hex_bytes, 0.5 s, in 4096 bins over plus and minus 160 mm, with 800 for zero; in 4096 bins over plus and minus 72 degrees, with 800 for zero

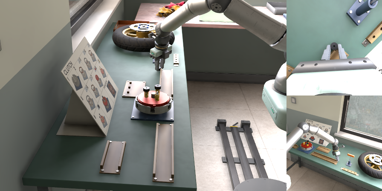R 94 676 1703, -3 97 25, 74 -14 65, 24. Base. Camera 700, 1 44 90, 100 -2 0

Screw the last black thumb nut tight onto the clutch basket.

66E6584B4814819807D58800800800
